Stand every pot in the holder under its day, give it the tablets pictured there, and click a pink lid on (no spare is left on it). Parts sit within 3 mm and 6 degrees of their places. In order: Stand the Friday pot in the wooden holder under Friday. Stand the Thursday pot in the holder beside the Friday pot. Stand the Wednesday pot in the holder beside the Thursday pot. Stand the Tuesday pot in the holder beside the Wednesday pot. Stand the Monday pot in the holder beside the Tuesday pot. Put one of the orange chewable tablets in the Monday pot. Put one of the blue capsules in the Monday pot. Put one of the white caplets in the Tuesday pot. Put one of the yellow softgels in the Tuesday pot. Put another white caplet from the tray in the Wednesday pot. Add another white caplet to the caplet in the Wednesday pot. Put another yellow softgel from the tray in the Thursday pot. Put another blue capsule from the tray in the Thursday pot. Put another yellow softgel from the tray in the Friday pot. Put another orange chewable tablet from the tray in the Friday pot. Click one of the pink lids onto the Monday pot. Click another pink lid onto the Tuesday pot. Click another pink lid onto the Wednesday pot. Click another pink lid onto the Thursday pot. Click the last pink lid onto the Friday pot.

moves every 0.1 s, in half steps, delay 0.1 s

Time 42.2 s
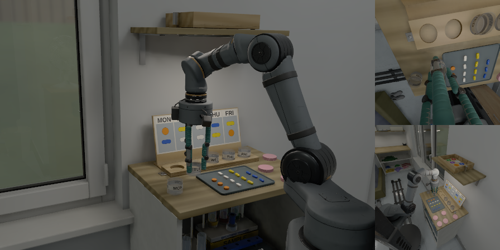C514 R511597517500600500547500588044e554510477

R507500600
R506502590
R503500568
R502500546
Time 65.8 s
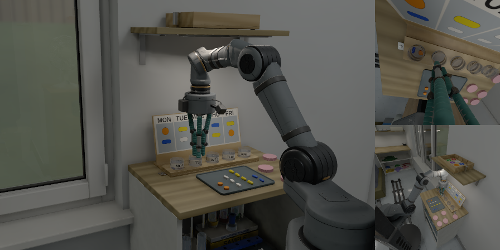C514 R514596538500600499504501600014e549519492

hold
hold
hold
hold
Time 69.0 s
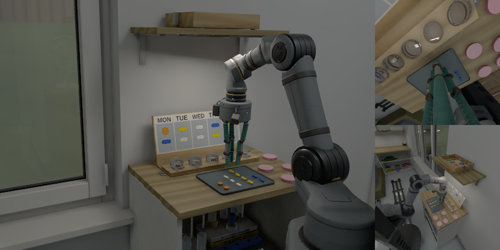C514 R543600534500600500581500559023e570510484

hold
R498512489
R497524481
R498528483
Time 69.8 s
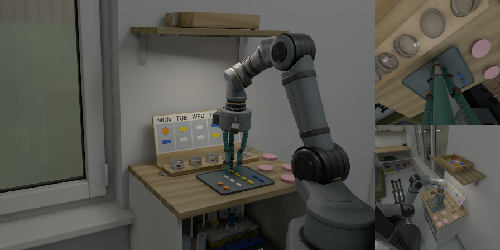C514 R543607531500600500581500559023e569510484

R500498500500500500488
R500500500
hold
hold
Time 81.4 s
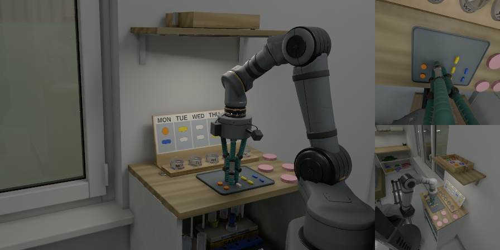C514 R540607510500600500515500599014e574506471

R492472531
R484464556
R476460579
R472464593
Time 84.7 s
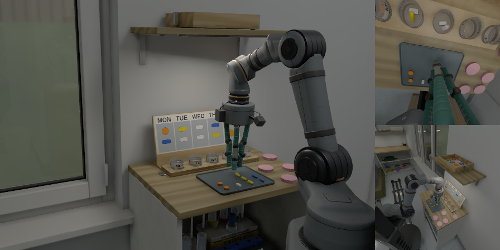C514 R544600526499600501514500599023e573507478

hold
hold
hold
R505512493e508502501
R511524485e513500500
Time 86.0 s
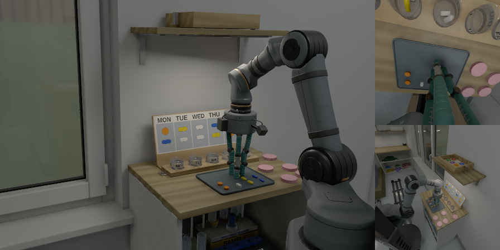C514 R545607523500600500514500599021e574508478

hold
hold
hold
R499488511
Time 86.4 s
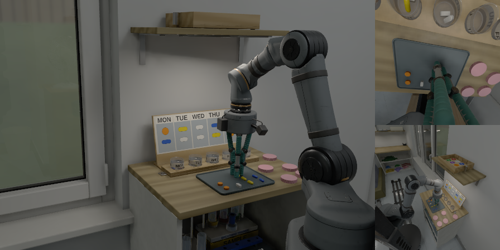C514 R545607523500600500514500599014e574508478

R497476524
R492466546
R491462566
R490464583
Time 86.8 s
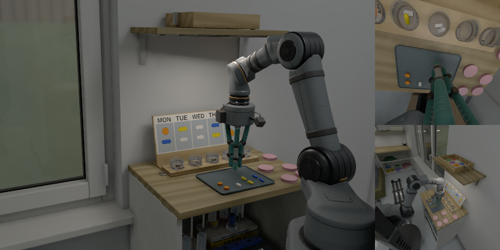C514 R544601530500600500514500599014e573509481

R488470590
R488486590
R488500581
R492506565
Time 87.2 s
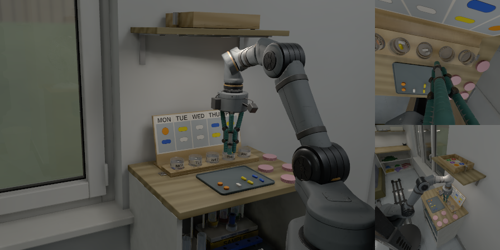C514 R542595549500600499514501599014e567516494

R495506544
R497502521
R498500507
hold
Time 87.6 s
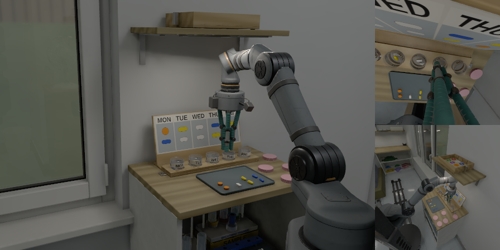C514 R541596557500600499514501599014e563522503

hold
R500500500500500500509
hold
hold
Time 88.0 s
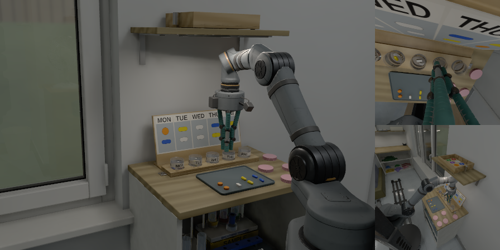C514 R541596557500600500514500599017e563522502

hold
hold
hold
hold
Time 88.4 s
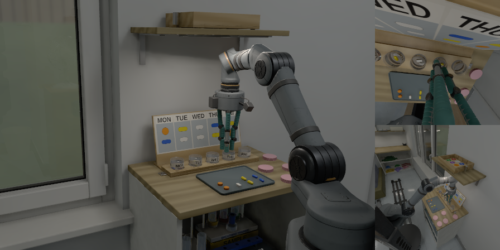C514 R541596557500600500514500599023e563522503

hold
hold
R508498485
R517496467
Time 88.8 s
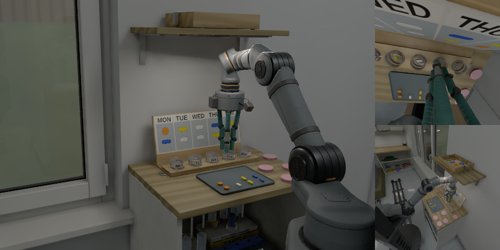C514 R541596557500600500514500599023e563522502

R527494445500494500500
R535496427500486500500
R539502416500478500500
R541508412500472500500
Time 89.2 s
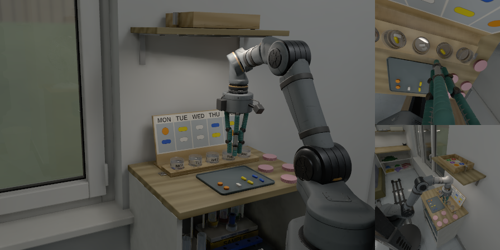C514 R547596544500600501507499600023e570514492

R540516415497476500500
R536520422497482500500e544482447
R527518442
R518512463
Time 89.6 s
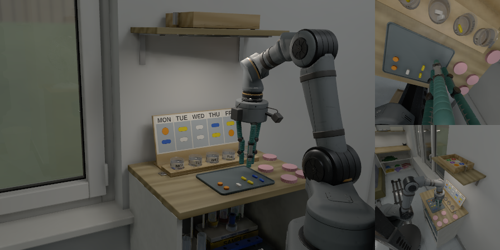C514 R555599526499600501491499600023e580507477

R508506482
hold
hold
hold
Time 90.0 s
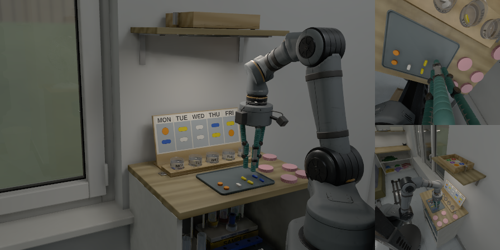C514 R557600523500600501491499600023e583506473

R506514492
R512526487
R512530490
R506528495
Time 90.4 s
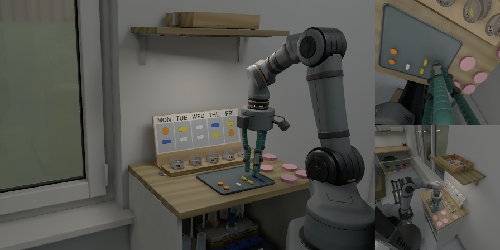C514 R559604521500600500491500600023e583506473

R502518496
hold
hold
R501500502500498500487
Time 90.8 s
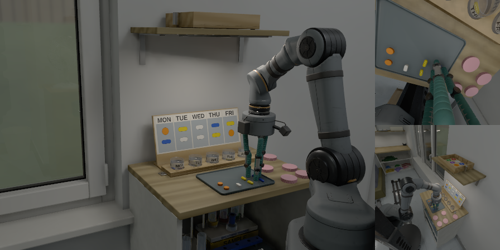C514 R559607520500600500491500600023e583506474

hold
hold
hold
hold
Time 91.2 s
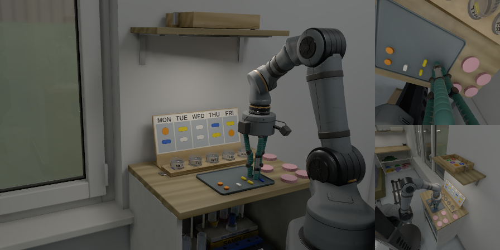C514 R559607521500600500490500600013e583506474

hold
R493488514
R486474530
R476464552
R467458576
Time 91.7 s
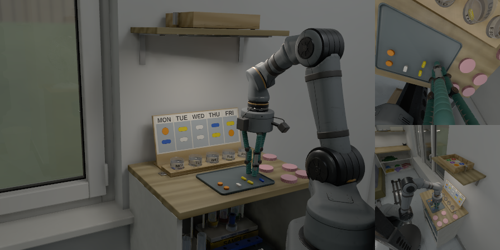C514 R558604524500600500490500600013e582507476

R461462589
R459472593
R460486595
R462500591
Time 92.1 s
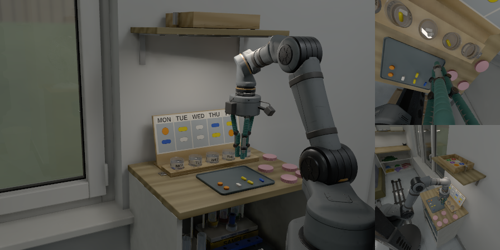C514 R550596542500600499490501600013e573513489

R469506571
R479506547
R491502523
R497500508
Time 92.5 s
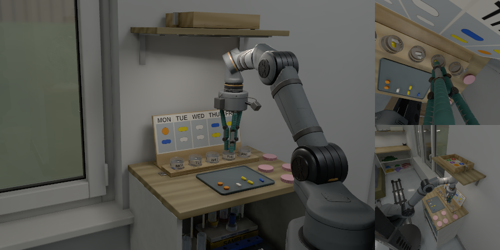C514 R543596557500600499490501600013e565522502

hold
hold
hold
R501500502
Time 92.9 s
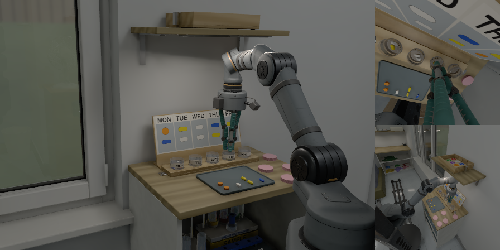C514 R543596558500600500490500600013e565523503

R501500502500500500510
hold
hold
hold
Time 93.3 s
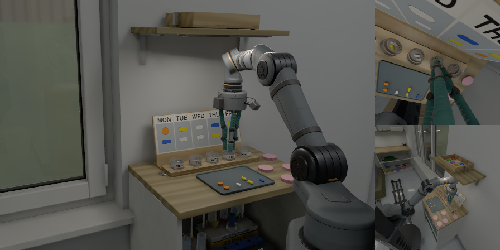C514 R543596558500600500490500600021e565523503

hold
hold
hold
R503498482
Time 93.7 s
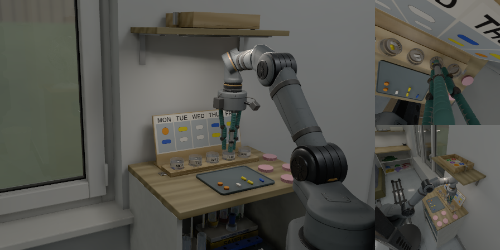C514 R543596558500600500490500600023e565523503

R504496459
R506494434500504500500
R508496414499508498500
R510502401497510500500
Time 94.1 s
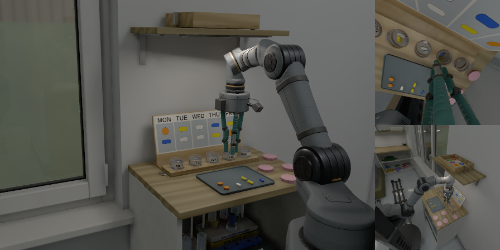C514 R544596547500600501492499600023e568517496

R513508399498514501500
R512516403497512500500e536470432
R510520410497510500500e533478443
R508518433
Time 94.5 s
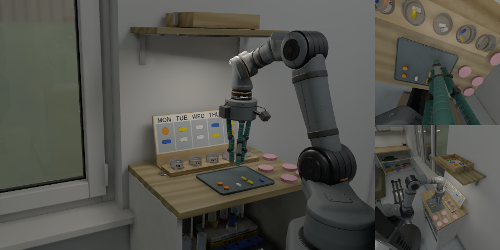C514 R546598526500600501501499600023e575508479

R505512454
R502506477
hold
hold
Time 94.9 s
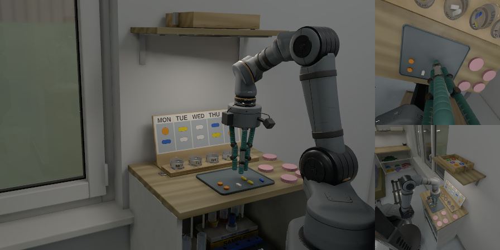C514 R547600518499600501502499600023e579506472

hold
R508512493
R514524485
R512530487
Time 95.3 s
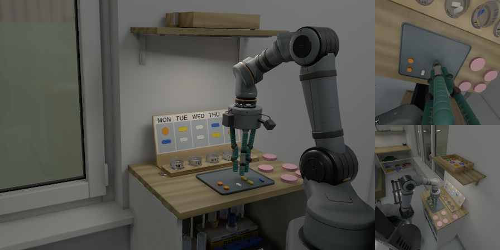C514 R548602517499600500502500600023e579506472

R505528493
R502518499
hold
hold
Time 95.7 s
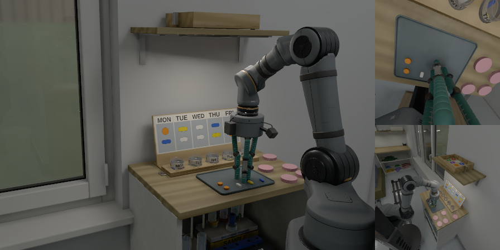C514 R549607515499600500502500600023e579506472

R500500500500500500488
hold
hold
hold
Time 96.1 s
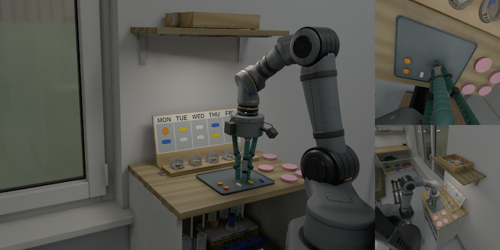C514 R549607515499600500502500600016e579506472

hold
hold
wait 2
R503488513
R505478530
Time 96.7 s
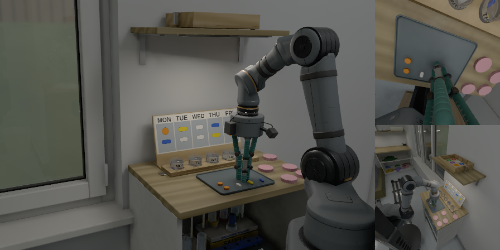C514 R549607515499600500502500600014e579506472

R507474557
R509474582
R511474593
R513474597502500499500
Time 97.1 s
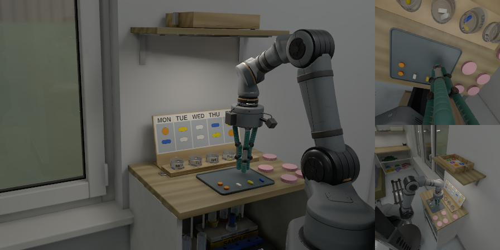C514 R551601527499600499502501600014e578508479

R512474600
R511478602
R511488599
R512500590
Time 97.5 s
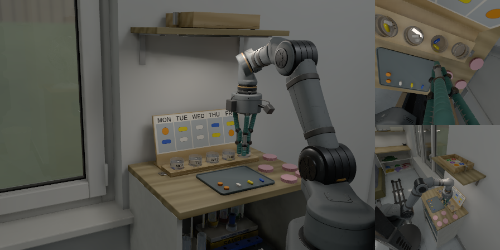C514 R554596549500600499502501600014e574515494

R508506570
R505508546
R502504524
hold
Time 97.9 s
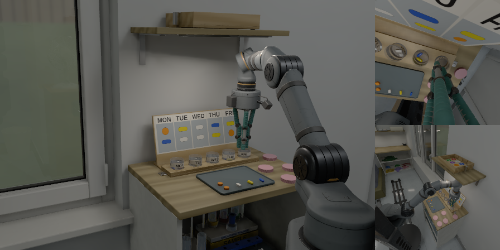C514 R556596564500600499502501600014e571525507

hold
hold
hold
R500500500500500500510
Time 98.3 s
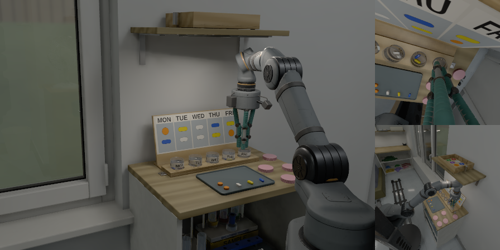C514 R556596565500600500502500600014e571526508

hold
hold
hold
hold
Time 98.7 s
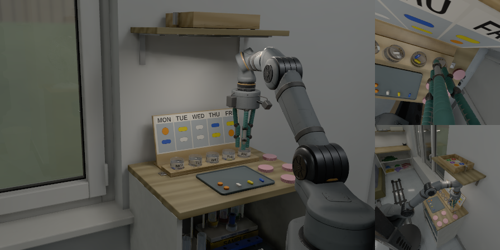C514 R556596565500600500502500600024e571526508

hold
hold
R491498484
R483494465
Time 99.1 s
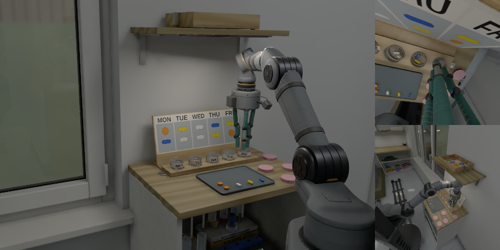C514 R556596565500600500502500600024e571526508

R473490441500504500500
R466492424500508500500e503456439
R458496412500512500500e504458434
R457500407500516500500
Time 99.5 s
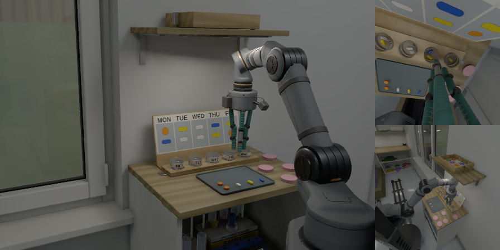C514 R550595553500600500505500600024e571518498

R456506406497516500500
R456512406497516500500
R457514407498518501500
R457514407498518501500
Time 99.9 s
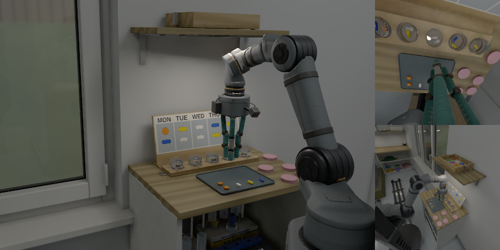C514 R541596533500600501517499599024e570510483

R460514410497514500500
R462514419497510500500
R471510438
R480506459
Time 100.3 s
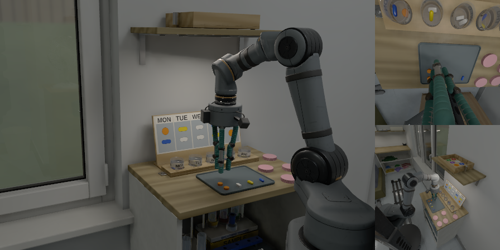C514 R532600514500600501528499596024e569506472

R492502481
R498502494
hold
hold
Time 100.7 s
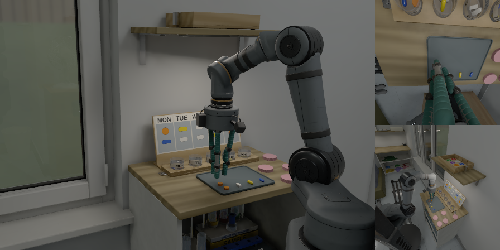C514 R529600508500600500528500596024e569506470

hold
R506512492
R510524484
R508530488
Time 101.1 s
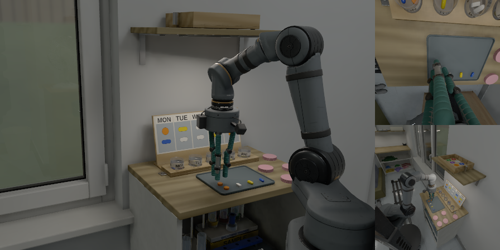C514 R530602507500600500528500596024e569505470

R503526495
R502516499
R502506499
hold
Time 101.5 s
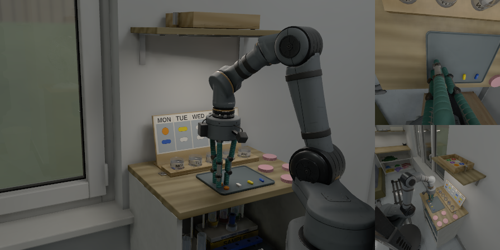C514 R531607506500600500528500596024e569506470

R500500500500500500488
hold
hold
hold
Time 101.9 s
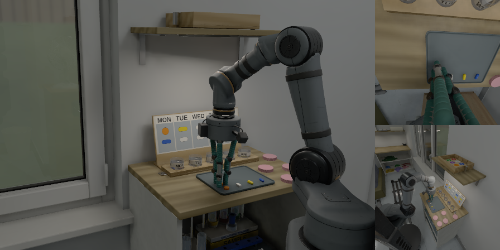C514 R531607506500600500528500596016e569506470

hold
hold
R507488515
R515478532
R528476560
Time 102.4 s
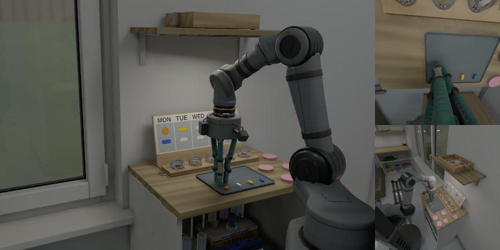C514 R532605508500600500528500596015e569506470

R536478582
R542478595
R545480598
R545478598
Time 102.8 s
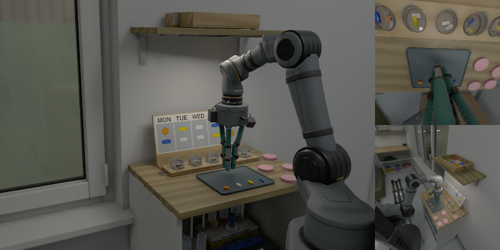C514 R540600526500600499528501596015e571508478

R546478600
R546480600
R544486600
R542496598
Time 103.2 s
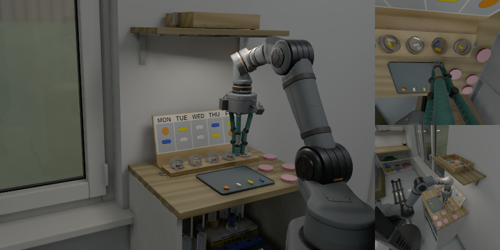C514 R550595547500600499528501596015e571514492

R540506592
R530508569
R519506544
R507502523
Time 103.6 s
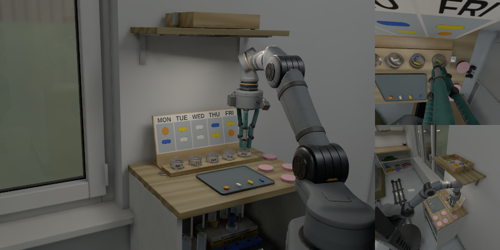C514 R558596564500600499528501596015e572524507

hold
hold
hold
R500500500
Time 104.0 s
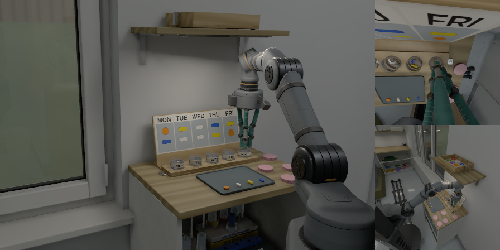C514 R559596566500600500528500596015e571527509

hold
R500500500500500500510
R500500500500500500509
hold
hold
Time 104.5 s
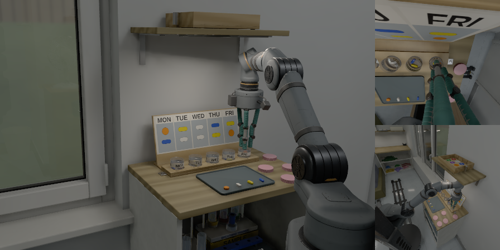C514 R559596566500600500528500596024e572527509

hold
hold
hold
hold
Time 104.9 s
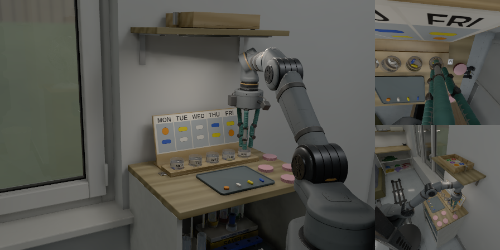C514 R559596566500600500528500596024e571527509

R506498489
R515498474500502500536
R525496455500514500500e532462457
R531494441500526500500
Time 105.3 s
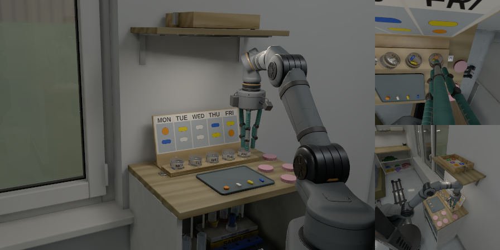C514 R561596562500600500530500595026e573524506

R539496435500530500500
R536500432498532501500
R533512437497532500500
R531524447497530500500
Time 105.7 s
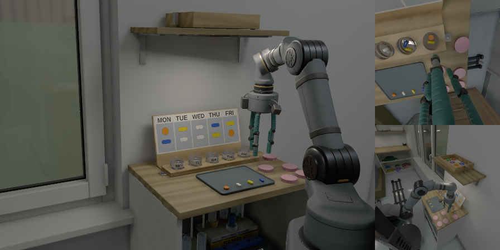C514 R568596548500600501551500586058e581514493

R521526463497518500500
R512520477
R504510489
R502504496500500500500
